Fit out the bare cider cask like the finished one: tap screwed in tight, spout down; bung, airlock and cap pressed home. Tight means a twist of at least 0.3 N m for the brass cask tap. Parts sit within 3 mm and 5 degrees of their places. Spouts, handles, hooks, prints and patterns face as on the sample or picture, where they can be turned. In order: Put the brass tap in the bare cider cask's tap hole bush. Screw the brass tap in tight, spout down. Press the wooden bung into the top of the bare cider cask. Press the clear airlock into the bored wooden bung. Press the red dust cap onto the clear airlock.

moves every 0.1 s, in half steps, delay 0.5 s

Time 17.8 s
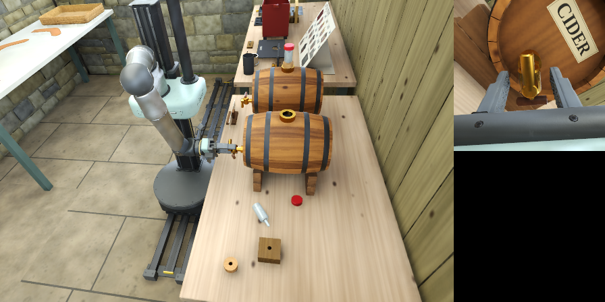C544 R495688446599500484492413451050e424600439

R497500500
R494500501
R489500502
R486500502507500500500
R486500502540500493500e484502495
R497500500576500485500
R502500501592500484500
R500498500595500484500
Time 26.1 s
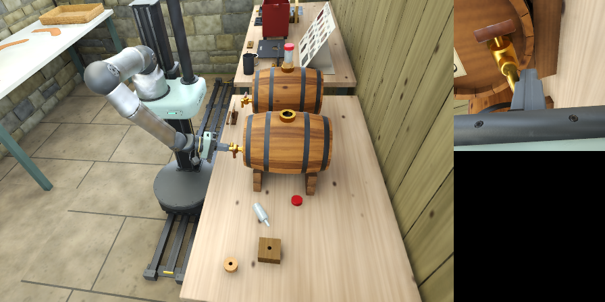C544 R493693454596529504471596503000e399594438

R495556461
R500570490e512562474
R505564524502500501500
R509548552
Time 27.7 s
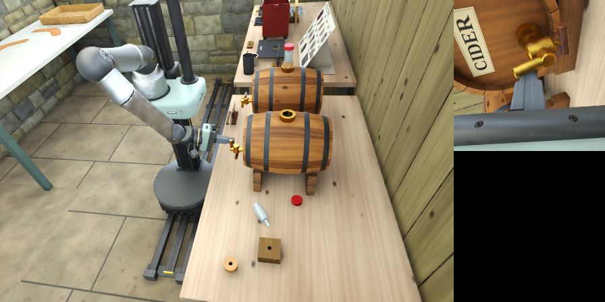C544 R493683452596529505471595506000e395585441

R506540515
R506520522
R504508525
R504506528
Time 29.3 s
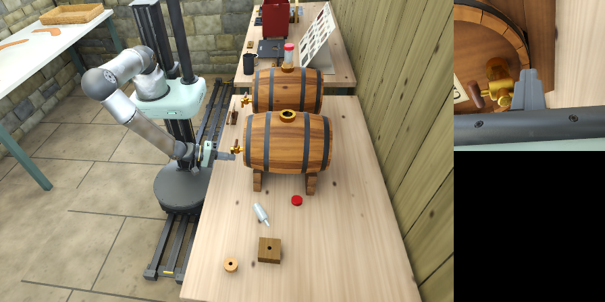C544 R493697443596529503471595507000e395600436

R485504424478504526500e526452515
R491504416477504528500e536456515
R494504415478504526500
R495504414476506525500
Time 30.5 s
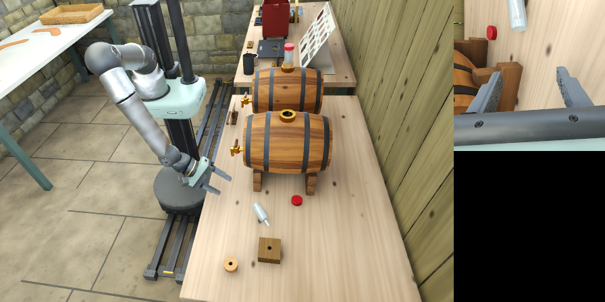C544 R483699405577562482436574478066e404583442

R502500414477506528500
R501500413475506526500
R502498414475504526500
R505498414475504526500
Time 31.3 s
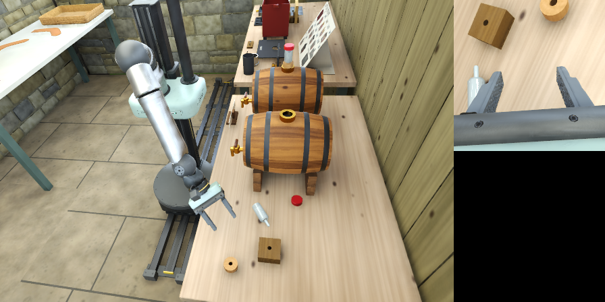C544 R483700367546575453412532464066e427586445

R506498475492502507500
R500500487495500504500
hold
R502502501500500500500
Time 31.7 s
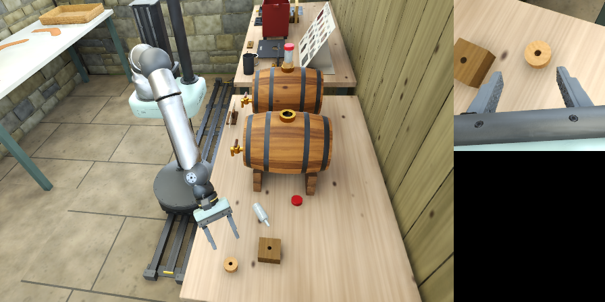C544 R484699350531573439407509463066e439594446

R498500499
hold
hold
R502518491
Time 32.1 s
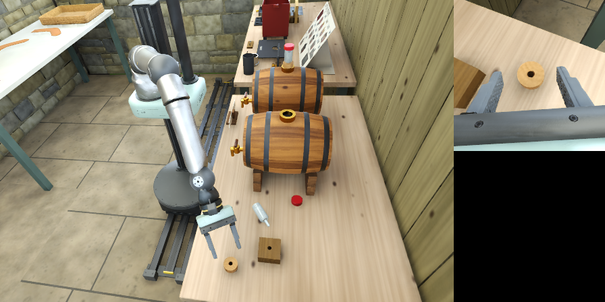C544 R485699343525571434407500464066e445599447

R503536482
R506546479
R509540482
R506532485
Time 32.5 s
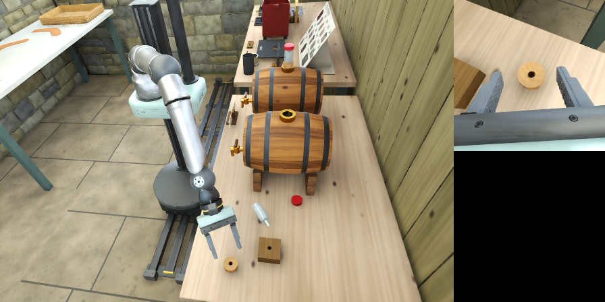C544 R485699343525571434407500464066e445600447

R503520490
R501510496
hold
hold
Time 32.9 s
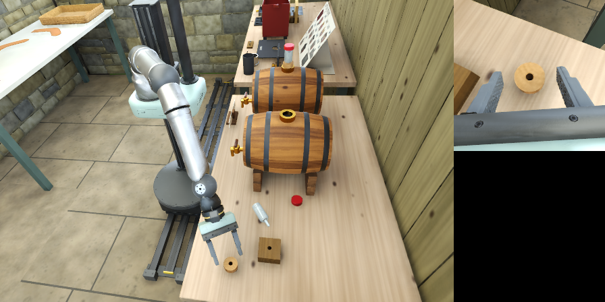C544 R486705340525571434407500464066e443607444

R500500500500500500460
R500500500500500500460
R500500500500500500460
R500500500500500500490
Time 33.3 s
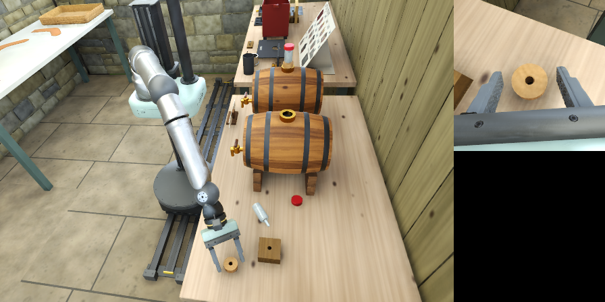C544 R487710338525571434407500464066e441614442

R500500500500500500490
R500500500500500500490
hold
hold
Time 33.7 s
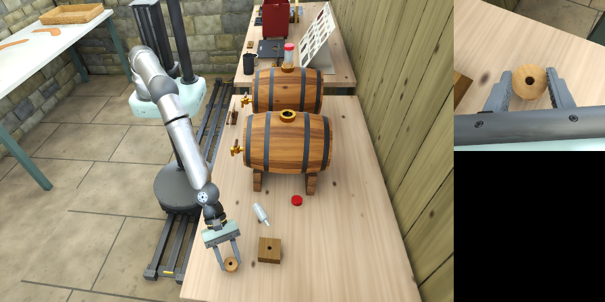C544 R487710338525571434407500464041e441614442

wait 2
R498486503
R499472512
R505454529
R512446547
R519436562
R521432571
R523432575
R525434576
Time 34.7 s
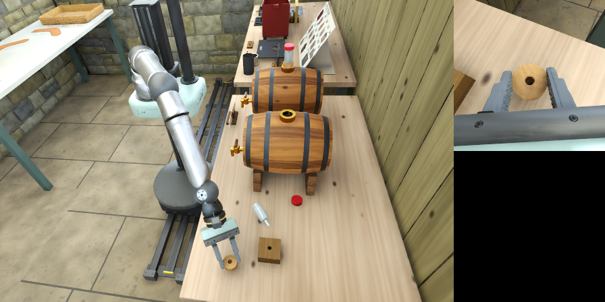C544 R487707339526571434407500464041e442610443

R527436578502490501500
R530436580500478500500
R531438581500470500500
R536438582502468501500
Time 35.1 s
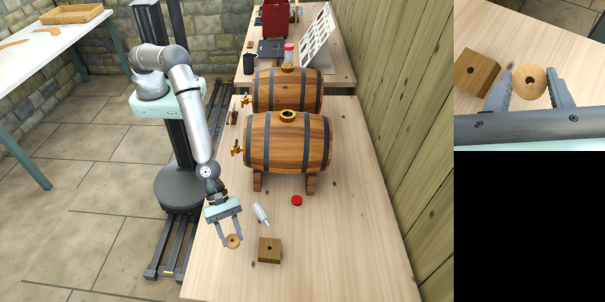C544 R490696350526570434407500464041e454593456

R534438581502468501500
R536438582500468500500
R537440583500468500500
R536440582500466500500
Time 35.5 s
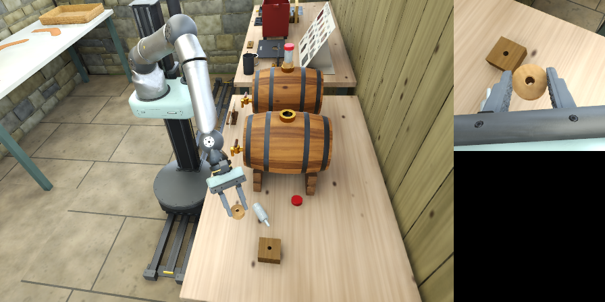C544 R496679369531570436410500457041e460577471

R536438582502466501500
R537440583502468501500
R537440583500468500500
R539442585500468500500
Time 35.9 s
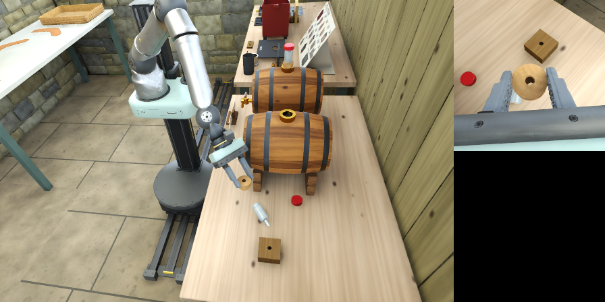C544 R503665386545570445422500437041e453561479

R540444583500468500500
R542446584500468500500
R546448585500468500500
R550452580500470500500
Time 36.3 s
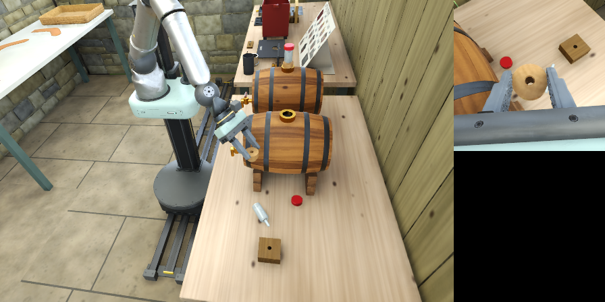C544 R511652405556571457439500420041e442549486

R551466566500474500500
R547480551503478500500
R537496531503484500500
R526506512500490500500
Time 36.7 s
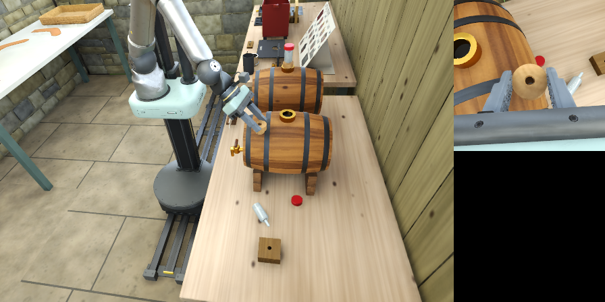C544 R518641421564571470458500409041e436542495

R515506504
hold
hold
hold
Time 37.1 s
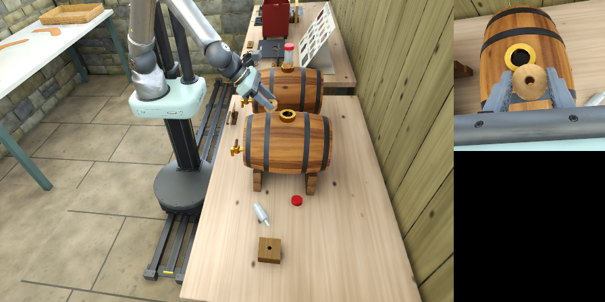C544 R530632438569571485479500402041e436540500

hold
hold
R515502496
R530502493
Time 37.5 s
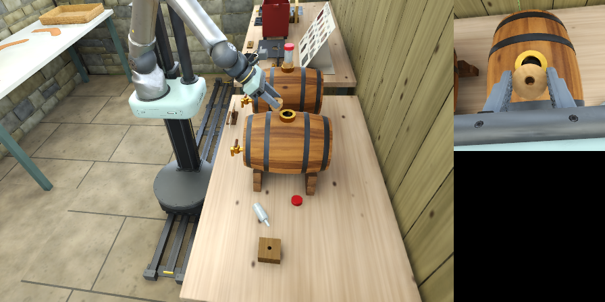C544 R534632440570571489484500401041e438542499

R536506492
R533506493
R526508495
R520510497
R511510498
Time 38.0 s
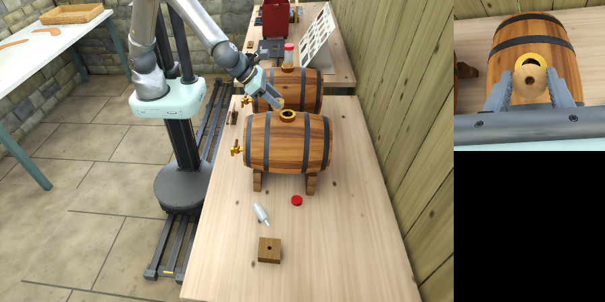C544 R536633439570571489484500401041e439542499

R506510499
R501514498
R498518499
R500520500
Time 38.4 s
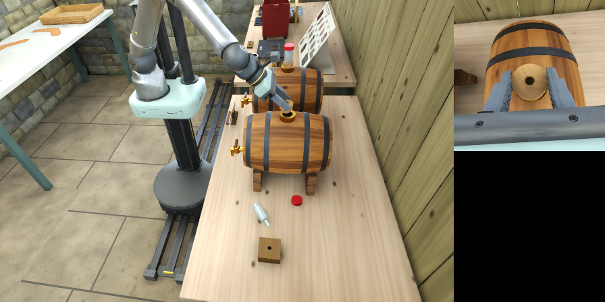C544 R542634438569571489484500401041e444545497

R500520500
R500520500
R500520500500500503500
R500528500
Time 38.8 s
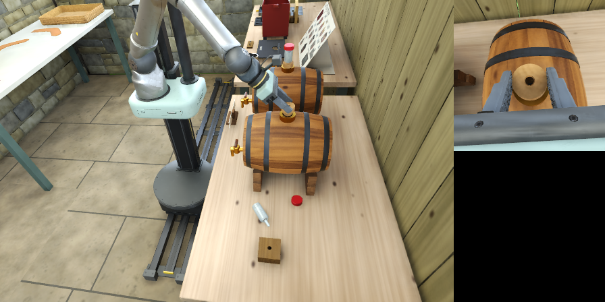C544 R544637438570571488484500401041e446547495

R502536501501500506500
hold
R503536500
hold
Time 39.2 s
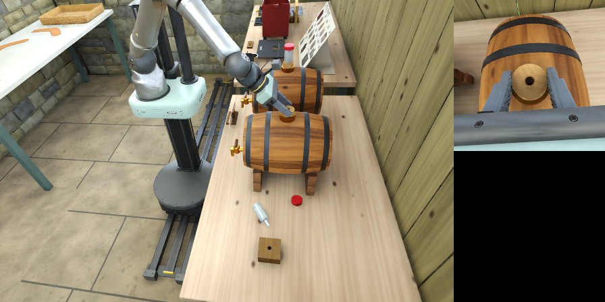C544 R543640438570570488484500401041e446548493

hold
R500524500500500503500
R500514500502500501500
R500508500
R500502500
R500500500
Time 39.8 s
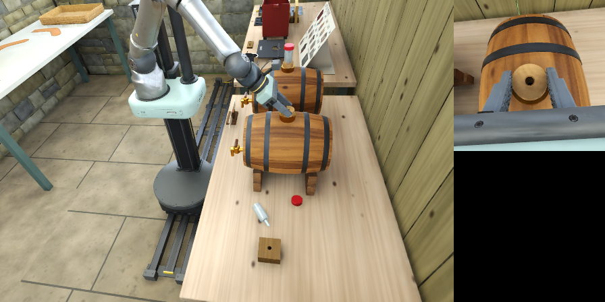C544 R543641438570570488484500401041e446548493

R500498500
hold
hold
R500498500500498500525
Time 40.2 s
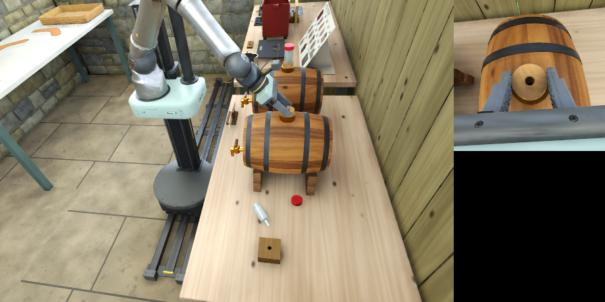C544 R543641438570570488484500401041e446548493

hold
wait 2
R494494501
R488482503
R480472500498496503490
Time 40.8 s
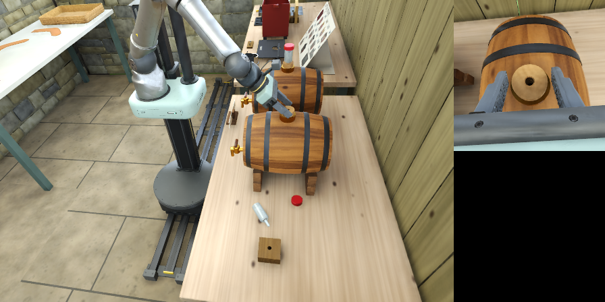C544 R544640438570570489484500401066e446548493

R472468491494488505500
R470474477488478506500
R469486464485472506500e496502489
R468502456484470508500
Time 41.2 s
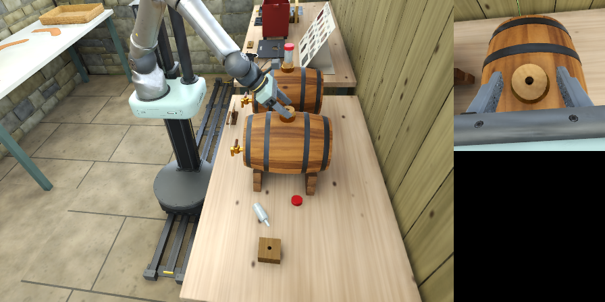C544 R543639438570570489484500401066e445548493

R471512455483468510500
R472518454483470510500
R477526455484470511500
R477530458483468510500
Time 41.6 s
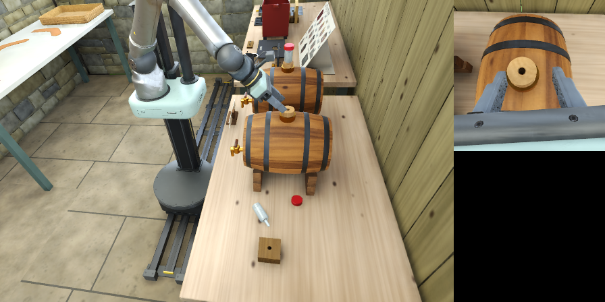C544 R537633435569572492496493400056e442545495

R477534458483468510500
R477536460484470508500
R479538462484470508500
R479540464483470510500
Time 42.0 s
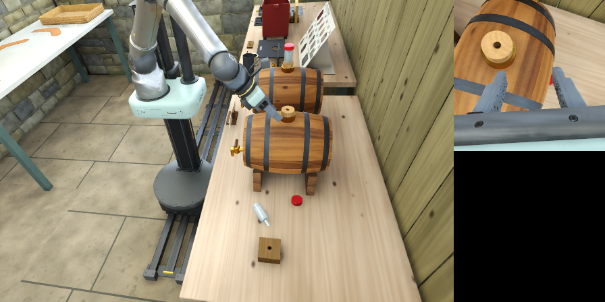C544 R530636425564577499520481404056e442548489

R481542466483470510500
R483544467483470510500
R483546467483470510500
R483546467483468510500
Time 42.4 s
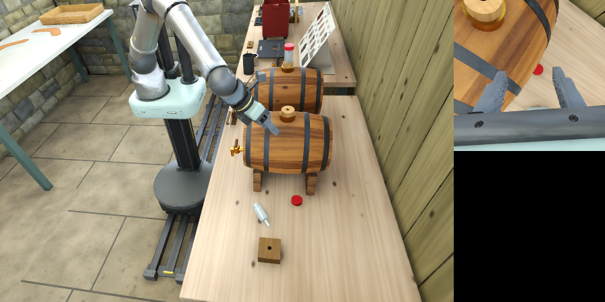C544 R525643416559581503544472415056e444554481

R484546468483468510500
R486548469484470508500
R486550472484470508500
R486550472483470510500
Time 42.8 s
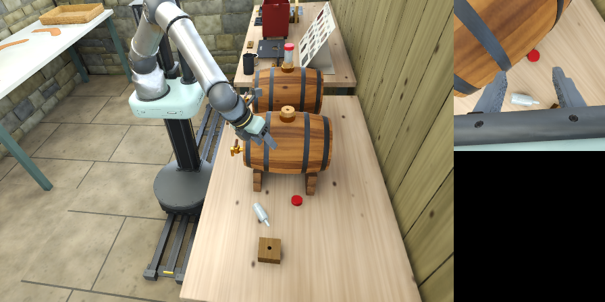C544 R521653408551586505565465432056e446561473

R486550472483470510500
R486552472483470510500
R488552473483470510500
R490552477483470510500
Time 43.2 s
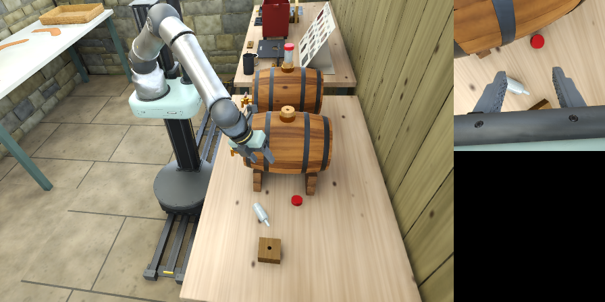C544 R518663401544590506581463454056e449569467

R490552477483470510500
R490552477483468510500
R491554478483468510500
R493554480484470508500
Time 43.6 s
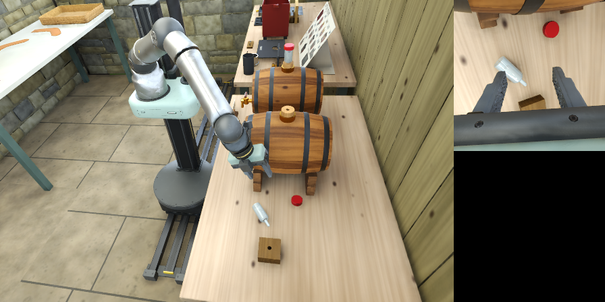C544 R515675395536593504591465479056e451578462

R494554481482470507500
R498550483484472508500
R500544490487476508500
R500532493489482504500e515520504
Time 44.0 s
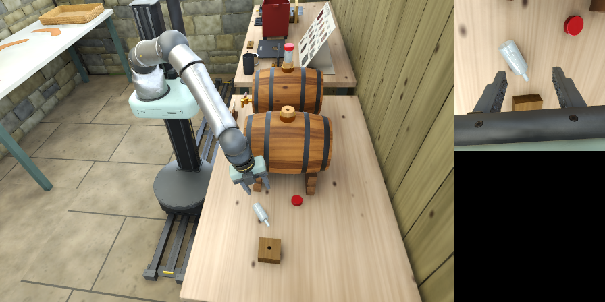C544 R513686390529596499595471507056e453586458

R501520496492488504500e512514504
R501514498e506510502
hold
hold
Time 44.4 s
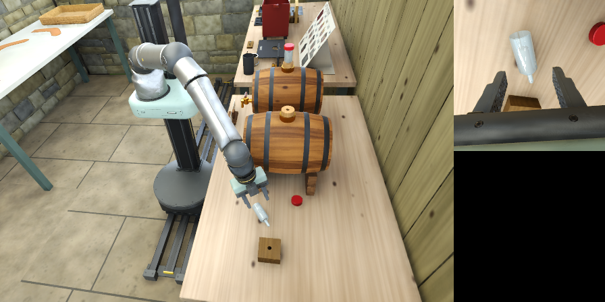C544 R511697386525597494593478528056e455594456

hold
hold
R504518501500498500500
R508538499
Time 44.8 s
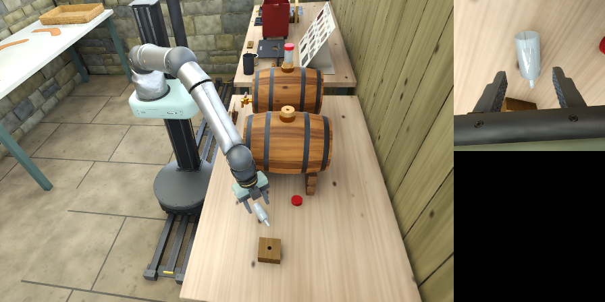C544 R512702385522597491591483539056e457598456

R510548497
R508544499
R507534500
R506524499
hold
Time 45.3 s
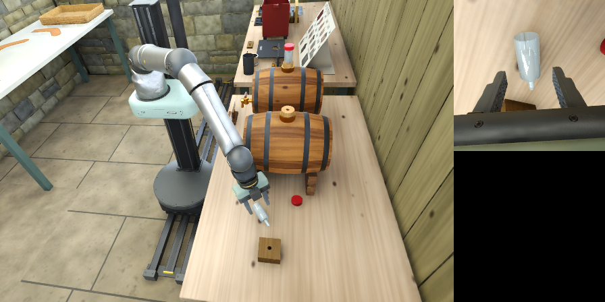C544 R512705385522597491590483539056e457599456

R500504500
hold
R500500500500500500460
R500500500500500500460
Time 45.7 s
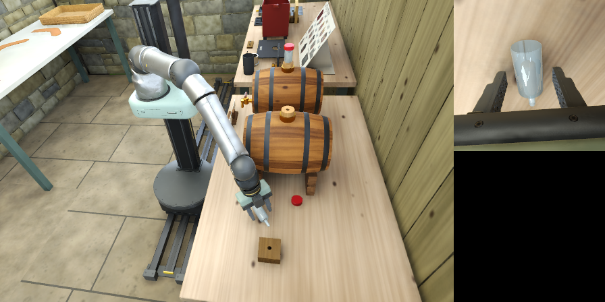C544 R514713385522597491590483539056e459608454

R500500500500500500460
R500500500500500500490
R500500500500500500490
R500500500500500500490
hold
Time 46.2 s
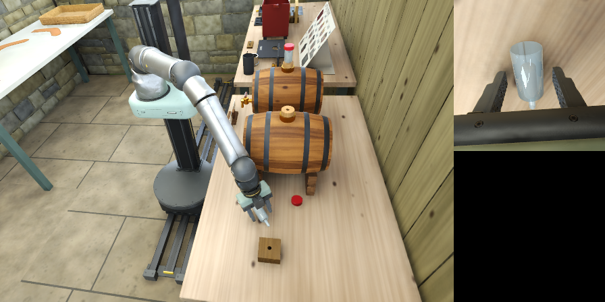C544 R514714385522597491590483539047e459609454

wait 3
R499484502
R496468502501502498500
R496454505511508496500
R497448508520516493500
R498438509526520489500
R500432513527520488500
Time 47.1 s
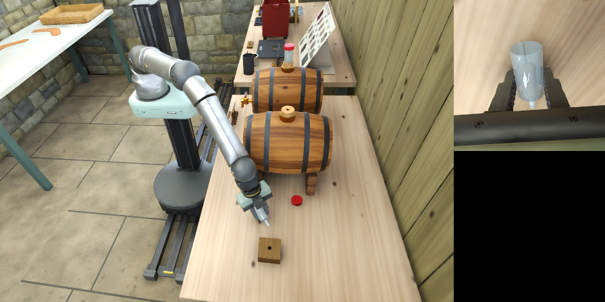C544 R514714385522597491590483539032e459609454

R501432516530522487500
R502432517530522487500
R506432519528522489500
R509432522527522488500
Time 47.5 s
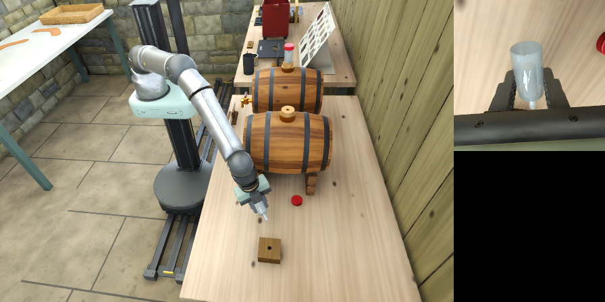C544 R514703386526597499592476529032e456603454

R510432523527522488500
R510434523528520489500
R512434524530520487500
R514434525530522487500
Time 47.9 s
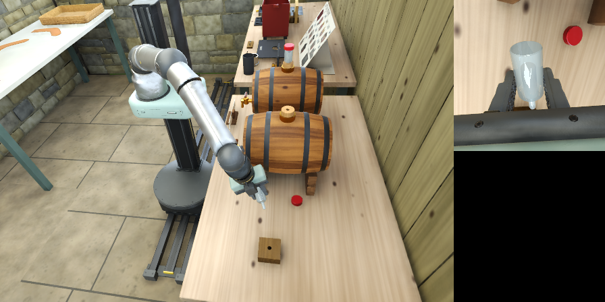C544 R514688389536592514593463507032e450597451

R515432526527522488500
R515436529527522488500
R517436530530522487500
R517436530530522487500e485464514
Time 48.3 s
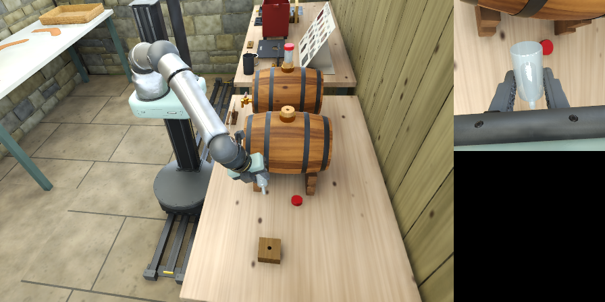C544 R516673395547584526588456483032e446590451

R520438533527520488500
R521440536527520488500
R521440536528522489500
R522442537528522489500
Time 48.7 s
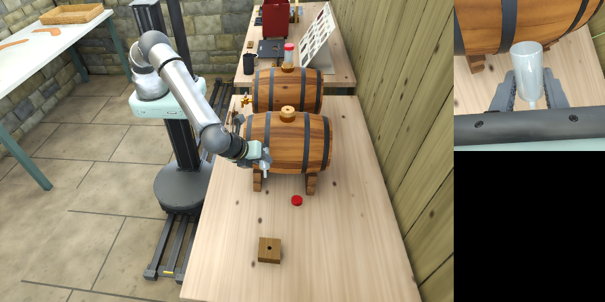C544 R520659401560573533579454459032e441583452

R525444539527522488500
R527448540528522486500
R527450543528522489500
R528454546528522489500
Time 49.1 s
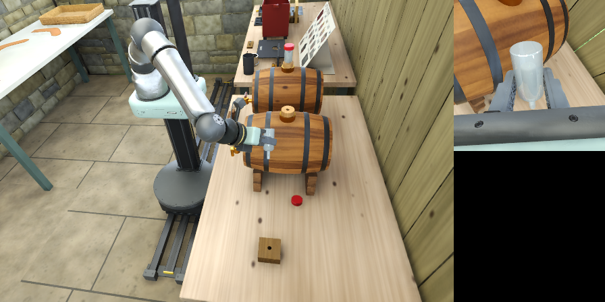C544 R524645408572559537566459437032e437575455

R530460550527522488500
R531466549527522488500
R534472551527520488500
R533480553527520488500
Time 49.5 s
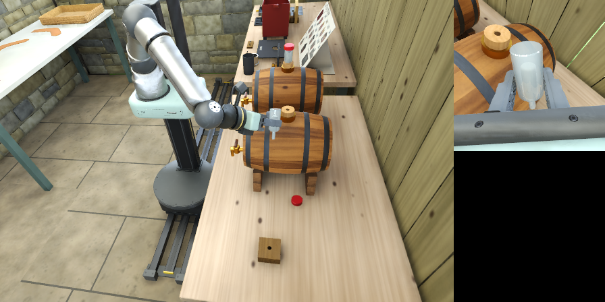C544 R530633417583544535550469419032e433566460

R528492546524518488500
R522498537520516490500
R516502525514510495500
R511504516508506496500
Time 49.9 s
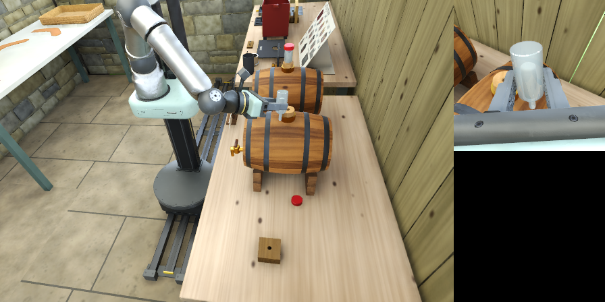C544 R536625428591530528533484407032e429559465

R505502506504504498500e506498505
hold
R500500503
hold
